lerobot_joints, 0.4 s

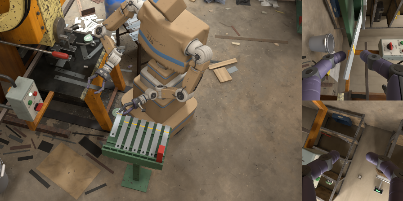R joints 48 28 -84 108 45 -63 -75, 535 -119 103, 90 12 -42, -28 90 -33, 41, tips 0 -29 146, 0 29 147. L joints 26 8 -91 70 70 -18 -147, 474 80 1, 98 -16 -8, 8 0 100, 21, tips 0 20 146, 0 -18 147. Torso joints 321. Base. Camera 1111 885 1655, -42 -37 -83, -71 70 5
{"right_j1.pos": 47.8, "right_j2.pos": 27.7, "right_j3.pos": -83.5, "right_j4.pos": 108.0, "right_j5.pos": 45.2, "right_j6.pos": -63.1, "right_j7.pos": -74.6, "right_grip.pos": 33, "right_thumb_x.pos": 0.0, "right_thumb_y.pos": -29.1, "right_thumb_z.pos": 146.5, "right_index_x.pos": 0.0, "right_index_y.pos": 28.9, "right_index_z.pos": 146.7, "left_j1.pos": 25.8, "left_j2.pos": 8.0, "left_j3.pos": -90.9, "left_j4.pos": 69.7, "left_j5.pos": 70.2, "left_j6.pos": -17.5, "left_j7.pos": -147.5, "left_grip.pos": 17, "left_thumb_x.pos": 0.0, "left_thumb_y.pos": 19.5, "left_thumb_z.pos": 145.7, "left_index_x.pos": 0.0, "left_index_y.pos": -18.1, "left_index_z.pos": 146.5, "t1.pos": 321.0, "forward.pos": 0.0, "left.pos": 0.0, "turn_left.pos": 0.0}

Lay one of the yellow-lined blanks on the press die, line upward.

{"right_j1.pos": 47.7, "right_j2.pos": 27.8, "right_j3.pos": -83.5, "right_j4.pos": 108.0, "right_j5.pos": 45.2, "right_j6.pos": -63.1, "right_j7.pos": -74.5, "right_grip.pos": 33, "right_thumb_x.pos": 0.0, "right_thumb_y.pos": -29.2, "right_thumb_z.pos": 146.4, "right_index_x.pos": 0.0, "right_index_y.pos": 29.3, "right_index_z.pos": 146.7, "left_j1.pos": 28.2, "left_j2.pos": 13.9, "left_j3.pos": -93.7, "left_j4.pos": 68.1, "left_j5.pos": 64.6, "left_j6.pos": -7.5, "left_j7.pos": -138.6, "left_grip.pos": 6, "left_thumb_x.pos": 0.0, "left_thumb_y.pos": 12.8, "left_thumb_z.pos": 145.7, "left_index_x.pos": 0.0, "left_index_y.pos": -10.0, "left_index_z.pos": 146.6, "t1.pos": 321.0, "forward.pos": 0.0, "left.pos": 0.0, "turn_left.pos": 0.0}
